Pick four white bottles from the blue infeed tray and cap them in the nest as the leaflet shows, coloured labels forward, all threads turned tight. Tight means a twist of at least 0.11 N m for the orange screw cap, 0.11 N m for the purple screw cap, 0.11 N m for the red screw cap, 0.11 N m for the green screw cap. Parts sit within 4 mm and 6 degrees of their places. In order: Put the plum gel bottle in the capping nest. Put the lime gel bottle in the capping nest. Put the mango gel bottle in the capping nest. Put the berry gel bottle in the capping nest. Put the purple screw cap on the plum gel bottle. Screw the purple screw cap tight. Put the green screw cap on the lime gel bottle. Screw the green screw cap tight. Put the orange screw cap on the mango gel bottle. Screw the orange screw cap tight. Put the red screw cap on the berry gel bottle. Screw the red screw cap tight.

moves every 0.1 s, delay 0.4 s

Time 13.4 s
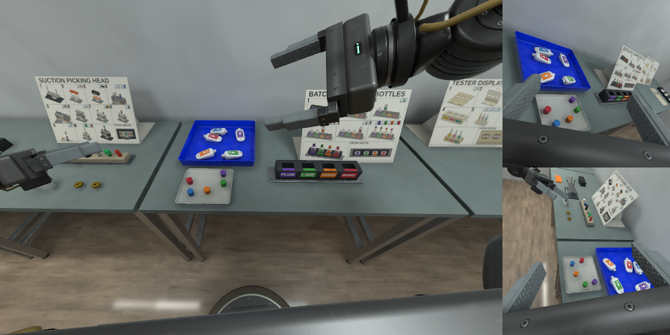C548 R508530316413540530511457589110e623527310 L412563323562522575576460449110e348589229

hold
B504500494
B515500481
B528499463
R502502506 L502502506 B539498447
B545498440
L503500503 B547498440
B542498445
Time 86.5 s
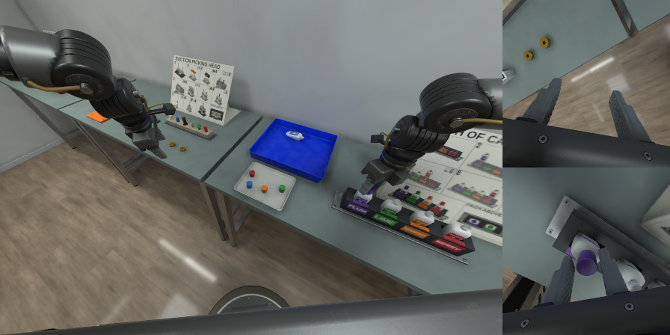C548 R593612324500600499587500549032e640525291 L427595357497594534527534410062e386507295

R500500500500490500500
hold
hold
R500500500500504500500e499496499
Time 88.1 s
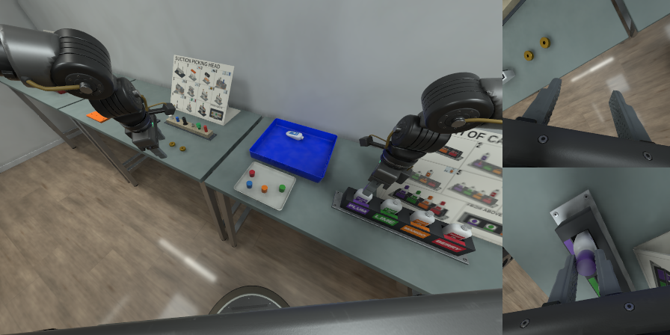C548 R593612325500600500574500567023e640524290 L427594357497594534527534410062e386507295

R500500500500518500500
R500500500500518499500
R500500500500518499500
R500500500500518500500
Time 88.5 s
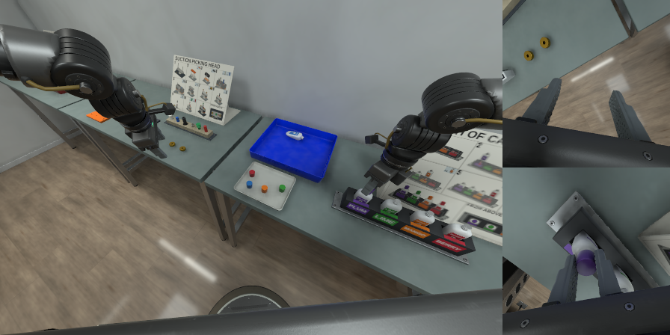C548 R593612325499600500589501546023e640525290 L427594357497594534527534410062e386507295

R500500499500519500500
R500500499500529500500
R500500500500542500500e500499500
R500500500500539500500
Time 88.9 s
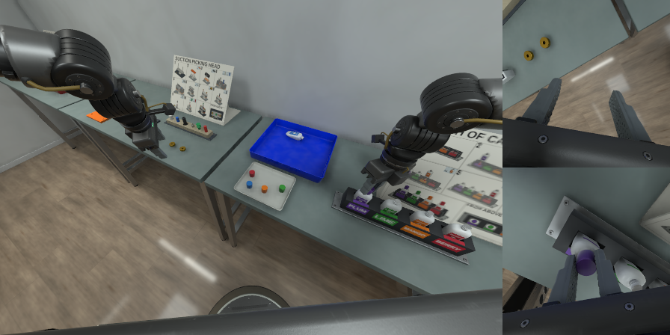C548 R593612325500600500598500521023e640525291 L427595357497594534527534410062e386507295

R500500499500528500500
R500500499500520500500
R500500499500518500500
R500500500499517500500
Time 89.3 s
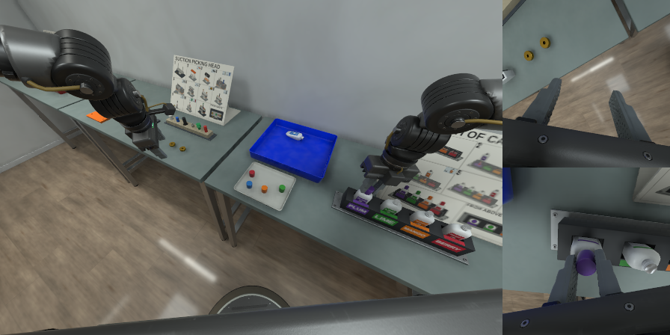C548 R593612325500600500596500472023e640525290 L427595357497594534527534410062e386507295

R500500500499518500500
R500500499500530500500e499498500
R500500499500544500500
R500500499500552500500
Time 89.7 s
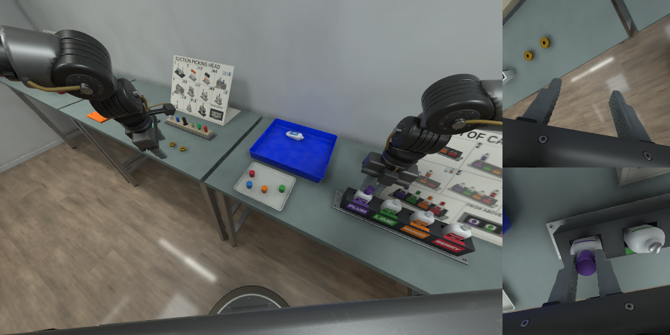C548 R593612325500600500584500446023e640526290 L427595357497594534527534410062e386507295

R499500499499553500500e499500501
R499500500499553500500
R499500500499553501500
R500500499500554501500e500500499
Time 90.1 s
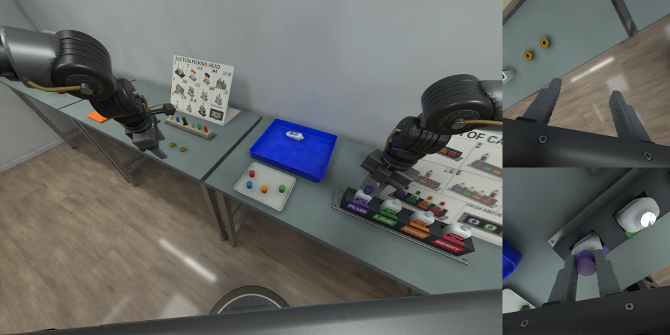C548 R593612325500600501532501405023e640526290 L427595357497594534527534410062e386507295

R500500499500553500500
R500500499500545500500
R499500500500536500500
R499500500499527501500
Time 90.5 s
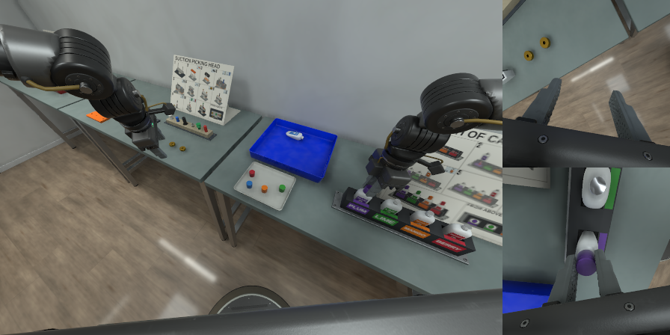C548 R593612324500600500465500406023e640525290 L427594357497594534527534410062e386507295

R499500500499522501500
R500500499500520501500
R500500499500519500500e500498499
R499500499500520500500
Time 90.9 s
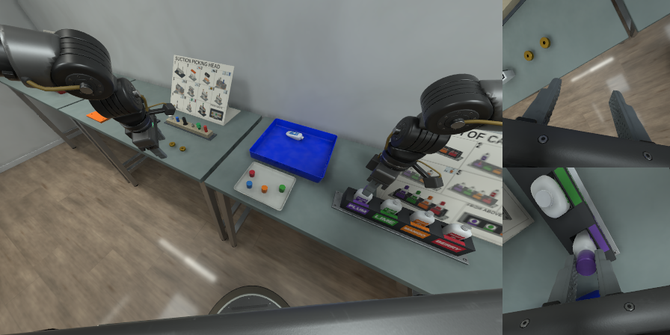C548 R593612325500600500421500438023e640526291 L427595357497594534527534410062e386507295

R499500500500519500500
R499500500500515501500
R500500500500499500500
hold
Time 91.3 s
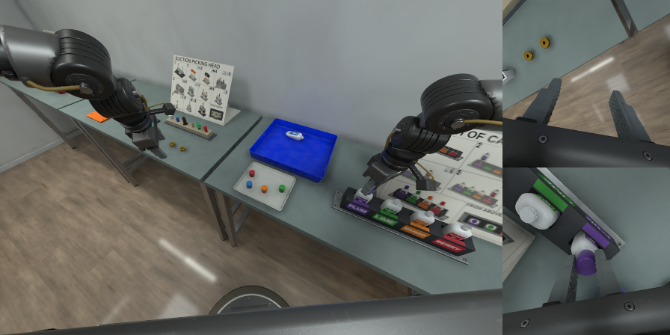C548 R593612325500600500407500463023e640526291 L427595357497594534527534410062e386507295

hold
hold
hold
R500499500500500500519
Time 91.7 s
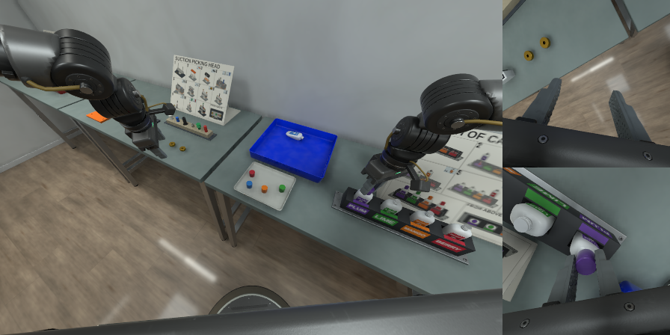C548 R593612325500600500405501469023e640526291 L427595357497594534527534410062e386507295

hold
hold
hold
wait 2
R500496500
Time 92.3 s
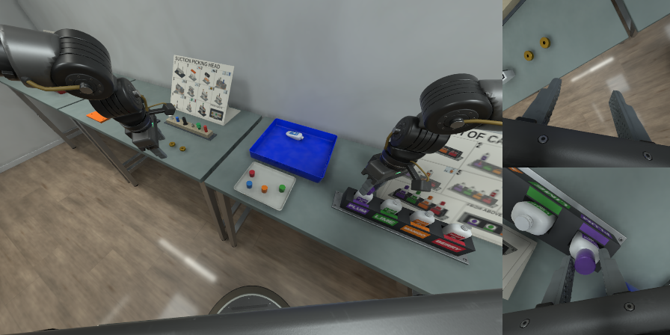C548 R593612325500600500405500469042e640526291 L427595357497594534527534410062e386507295

R499490500500499500500
R497482500501494500500
R494476501502487500500e494479495
R488475505504475499500e490473497
R480477508507464498500e486476502
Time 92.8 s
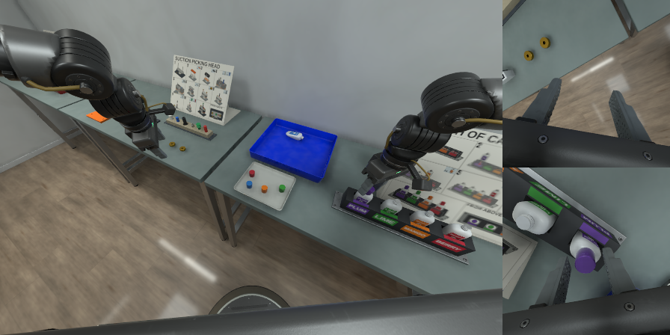C548 R593610325500600500405501468042e640525290 L427595357497594534527534410062e386507295

R471485511509456496500e483483510
R466493513510452494500e480487517
R463501513511450492500e476490522
R462505514511450491500e473493525
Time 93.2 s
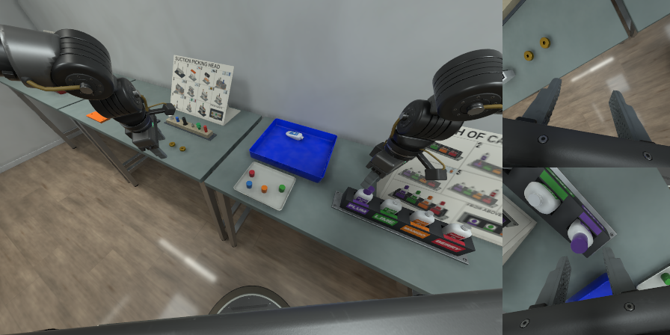C548 R588600327501600507422505438042e637516290 L427594357497594534527534410062e386507296

R462508513509450490500e470496527
R462511512507449488500e468499529
R463513512504449487500e465502529
R463514511501450486500e465507529
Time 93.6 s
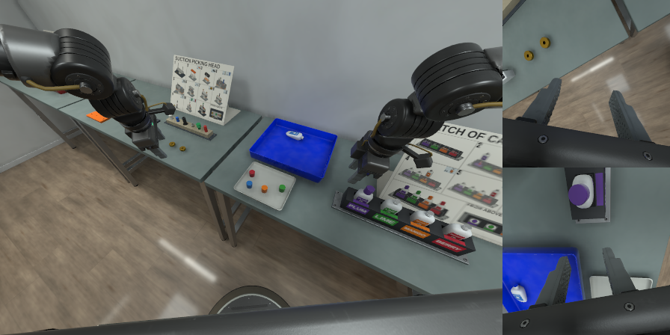C548 R573600332501597523482523404042e626511298 L427594357497594534527534410062e386507295

R464516510498450487500
R465518509495450487500
R467519508492450488500
R467521506490449490500
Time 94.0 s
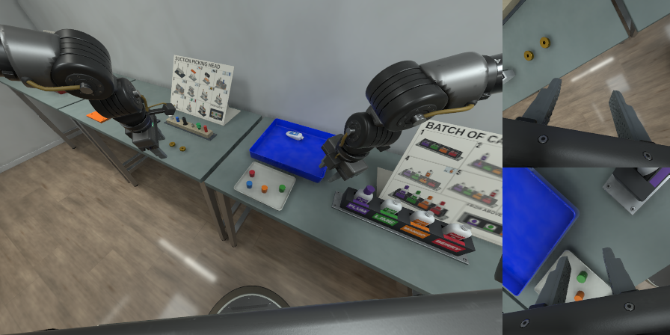C548 R557605337500596529556524420042e612512311 L427594357497594534527534410062e386507295

R469523505489450492500e468513518
R471525505489450494500e466514517
R477524505491454496500e471514514
R482523503493459497500
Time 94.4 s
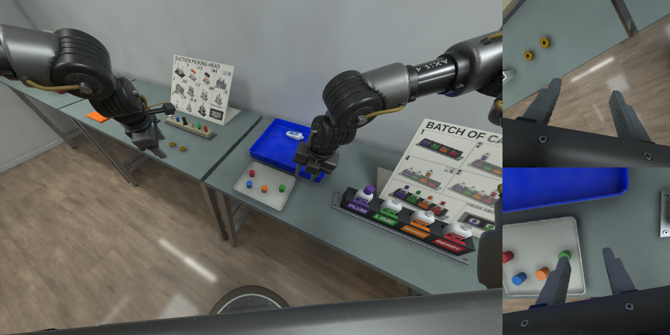C548 R543613341499598517597505478042e598518321 L427594357497594534527534410062e386507295

R489518502496471499500
R494512501497481500500
R498505500499490500500
R500502499
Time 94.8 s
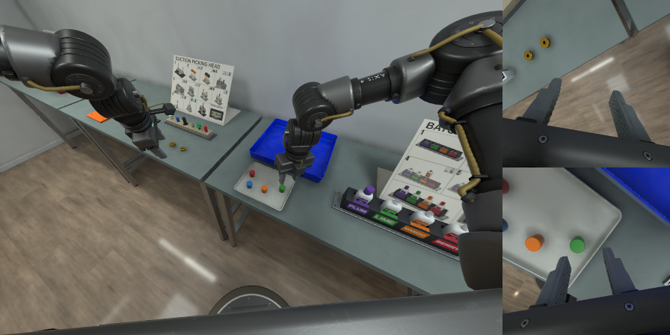C548 R533624342500600503590499543042e585524327 L427595357497594534527534410062e386507295

hold
hold
R499504500500500500495
R499510499
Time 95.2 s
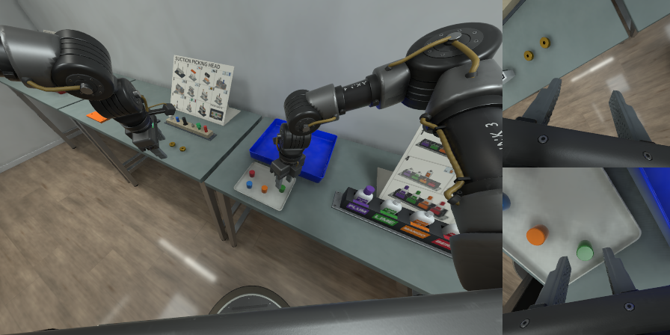C548 R531627343500600500581500559042e582526328 L427595357497594534527534410062e386507295

R499516499
R500519500
R500516500
R500509500
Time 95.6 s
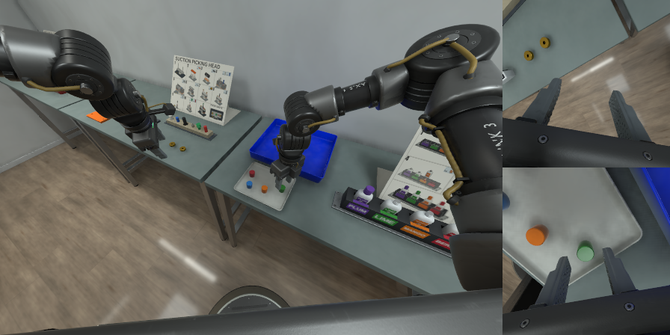C548 R531629343500600500581500559037e581528329 L427595357497594534527534410062e386507295

R500504499
hold
hold
R500500500500501500463
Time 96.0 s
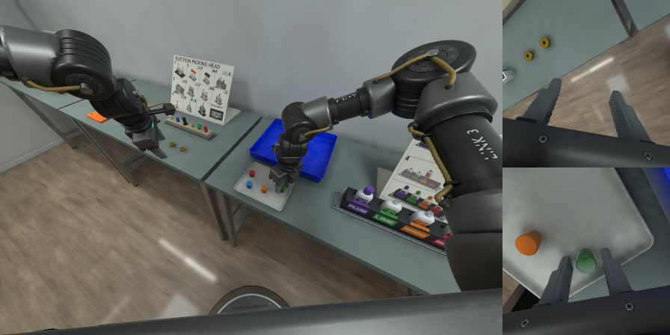C548 R531635342500600500581500559037e581533330 L427595357497594534527534410062e386507295

hold
R500500500500500500500
hold
R500499500
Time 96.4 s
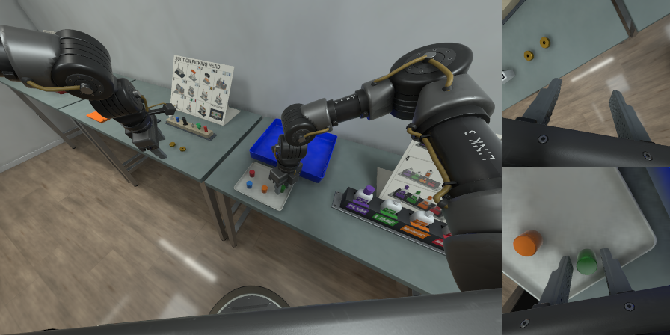C548 R531636342500600500581500558035e581533330 L427595357497594534527534410062e386507295

hold
hold
hold
R500495500500499500500
R502489500501497500500
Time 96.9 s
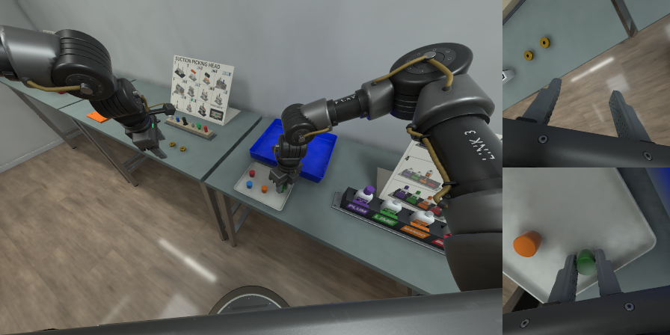C548 R531635342500600500581500558023e581533330 L427595357497594534527534410062e386507295

R506477501503493500500
R513466503505488499500e512469488
R524459505508481498500
R535458505511476496500
R545462505512473495500
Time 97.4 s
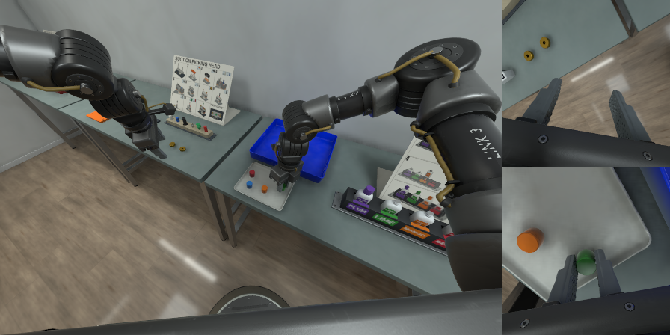C548 R532631343500600502578498562023e583529329 L427595357497594534527534410062e386507295

R552468504512473494500
R556474501510473494500e558492468
R559478496508473493500e563502464
R560482490503473492500
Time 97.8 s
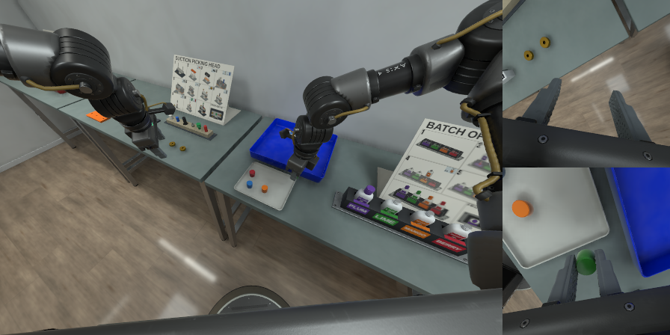C548 R548612345502598520549482585023e596514320 L427594357497594534527534410062e386507295

R559486484498474492500
R556489476494474493500
R555492470490473493500
R552495464487472494500e536510457
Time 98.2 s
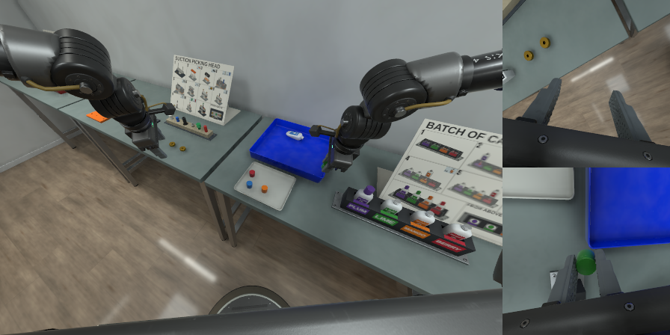C548 R570603343501596529515471594023e621513304 L427594357497594534527534410062e386507295

R550498460485472496500e529509459
R544501461486475497500
R537503464488478498500
R527504473492483498500e513510479
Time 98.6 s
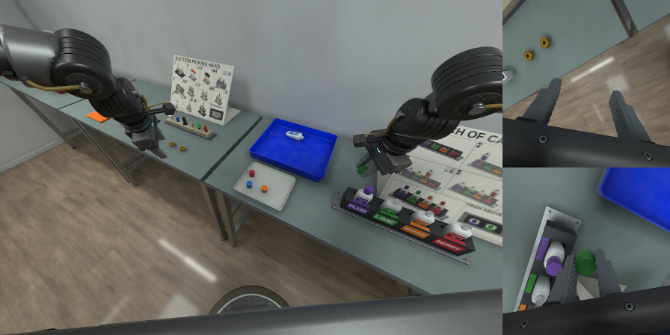C548 R593600331500598518474483595023e641518285 L427594357497594534527534410062e386507295

R517504483495490499500e506501486
R508501492497495499500
R502500497
hold
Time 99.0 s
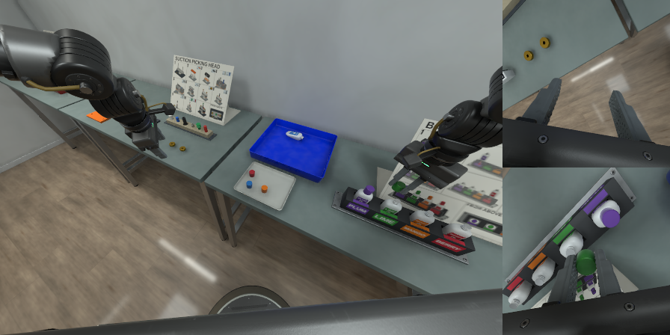C548 R609601316500600502444498583023e649525272 L427594357497594534527534410062e385507295

hold
R500507500
R499514499
R499519499
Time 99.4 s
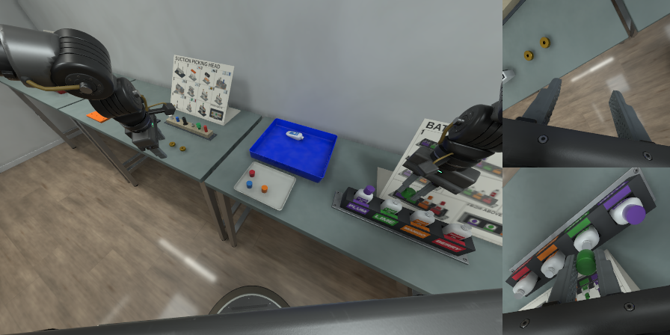C548 R611601315500600500441500581023e650524270 L427594357497594534527534410062e386507295

R499519500
R499514500
R499508500501502500500
R500504499501513500500
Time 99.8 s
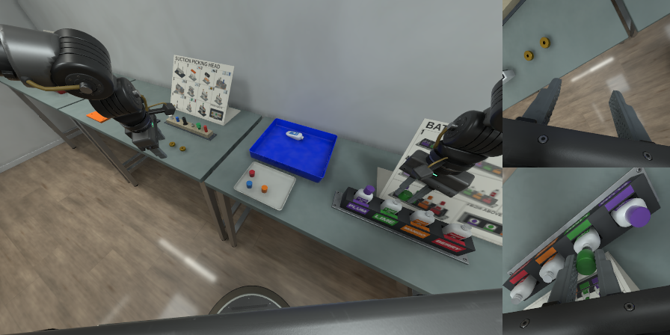C548 R610606315500600500441500581023e650526271 L427594357497594534527534410062e386507295

R500502499500527500500
R500501500500543501500e498499501
R500501500499554501500
R500501500500559500500
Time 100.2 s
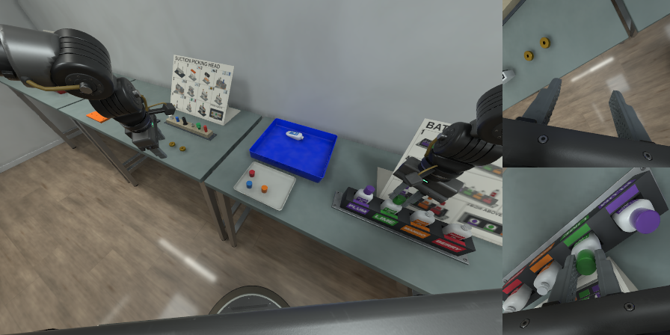C548 R610611315500600501447500585023e651528272 L427594357497594534527534410062e386507295

R499501500500560500500e499500502
R500501500500560500500
R500501500500557501500
R500501500500544501500e500499499
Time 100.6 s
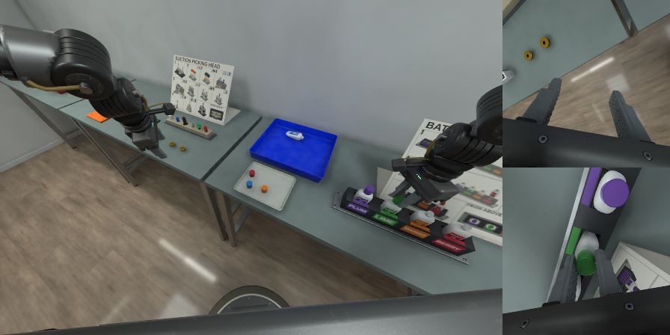C548 R610611315500600500516500599023e651528272 L427594357497594534527534410062e386507295

R500501500500529501500
R500501500500522500500
R499501500500520500500
R500501500499519500500
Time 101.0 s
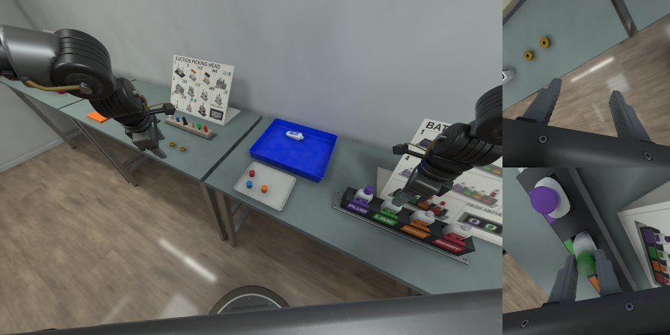C548 R610611315500600501581499559023e651528272 L427594357497594534527534410062e386507295

R500501500500522501500
R500501500500535501500
R500501500500550500500e500499500
R500501500500558500500
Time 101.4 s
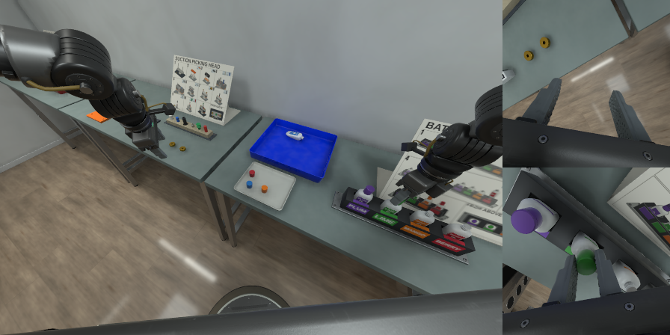C548 R611611315501600500595499531023e651528273 L427595357497594534527534410062e386507295

R500501499500560500500
R500501499500559501500e501502499
R500501499500560501500
R500501499500559501500e500499499
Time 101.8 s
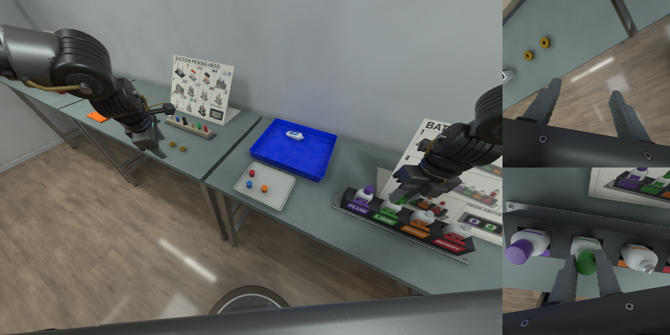C548 R611611315501600500590499457023e651528272 L427594357497594534527534410062e386507295

R500501499500559501500
R500501499500560500500
R500501499500560500500e499499501
R500501499500559501500
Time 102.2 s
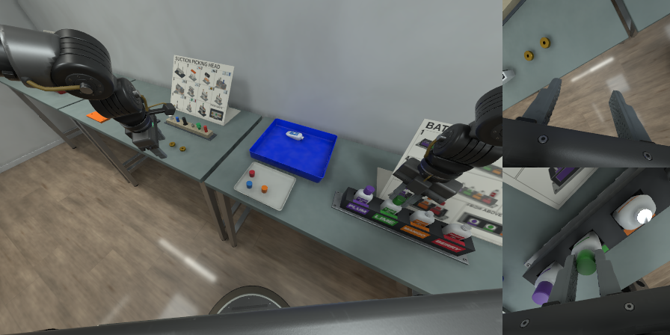C548 R611611315500600501525500403023e651529272 L427595357497594534527534410062e386507295

R500501499500560501500
R499501499500559501500
R499501499499560500500e499498502
R499501499499560500500
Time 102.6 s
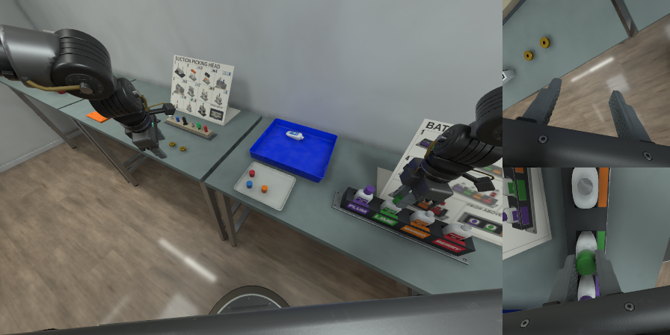C548 R611611315500600501451501413023e651529272 L427595357497594534527534410062e386507295

R499501499500558500500
R499501499500549501500e500499499
R499501499500537501500
R499501499500521501500
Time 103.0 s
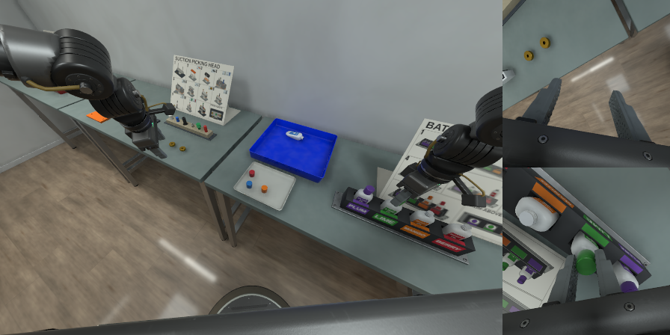C548 R611611314501600500402501481023e651529272 L427594357497594534527534410062e386507295

hold
hold
hold
R500500500500500500500
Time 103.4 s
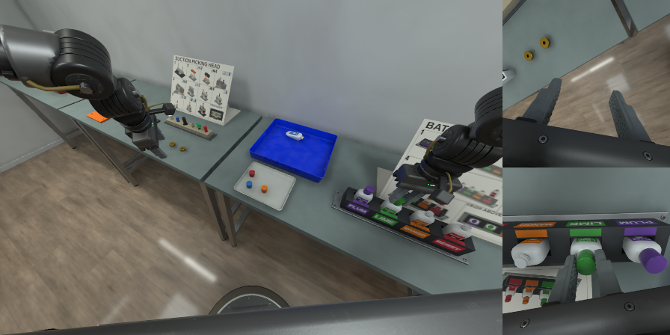C548 R610612315500600501406500535023e651529272 L427594357497594534527534410062e386507295

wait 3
R500500500500500500510
R500500500500500500509
hold
hold
R500500500500495500500
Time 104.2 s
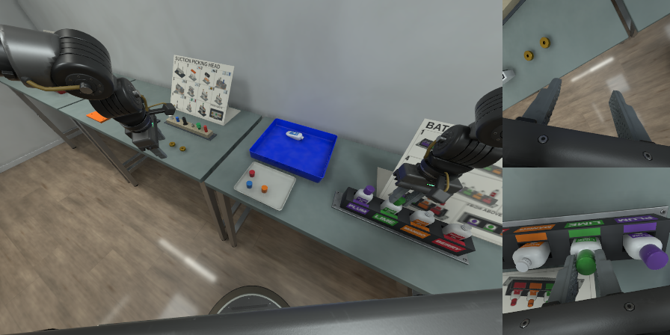C548 R610612315501600501407500536029e651529272 L427594357497594534527534410062e386507295

R500499500499483500500
R500499500499470500500
R500500501500458500500
R500501500500450500500e499498500
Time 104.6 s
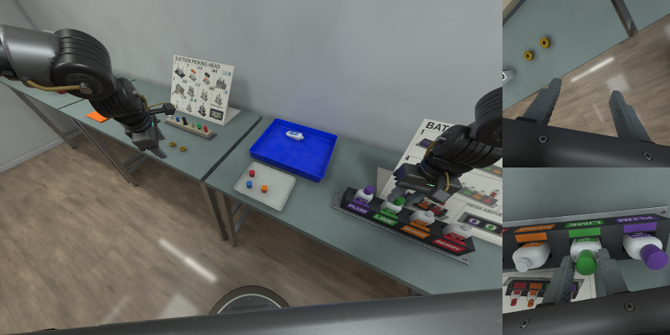C548 R611612315500600501406500534032e651529272 L427594357497594534527534410062e386507295

R500500500500447500500
R500499500500446500500
R500500500500445500500e500500500
R500500500500446500500
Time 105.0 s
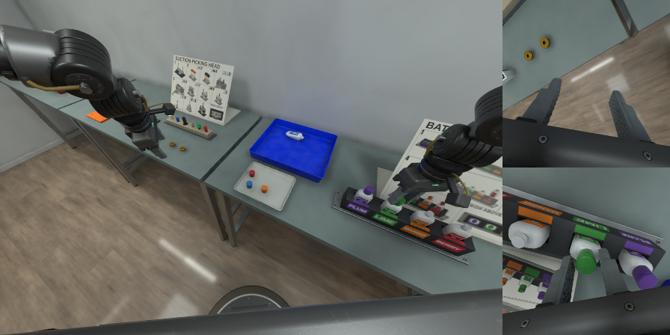C548 R611612315500600500403500478032e651529272 L427594357497594534527534410062e386507295

R500500500500446499500
R500500500500445499500e499498501
R500500500500446500500
R500499500500446500500
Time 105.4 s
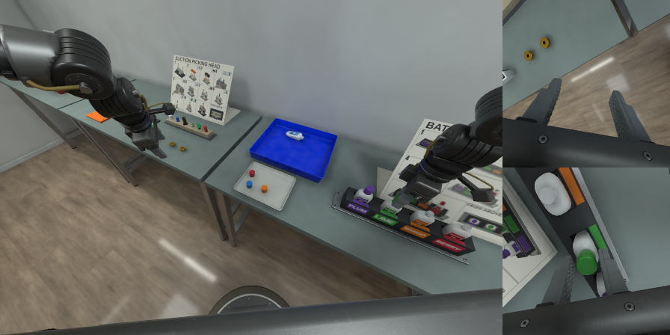C548 R610612315500600500456500410032e651529272 L427594357497594534527534410062e386507295

R500500499500445500500e499498500
R500500499500446500500
R500500500500445500500
R500500500500446500500
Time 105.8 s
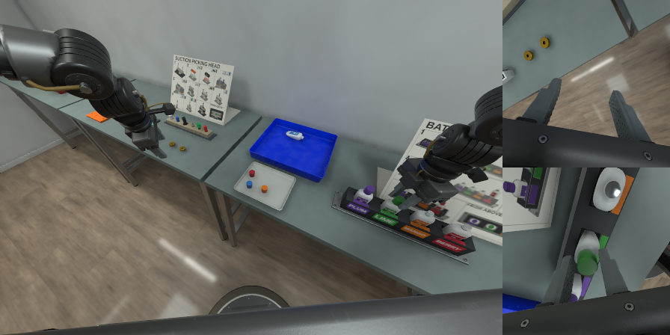C548 R611611315500600500533500406032e651529272 L427594357497594534527534410062e386507295

R500500500500446500500e499497500
R500500500500445500500
R500499500500445500500
R499500500500445500500
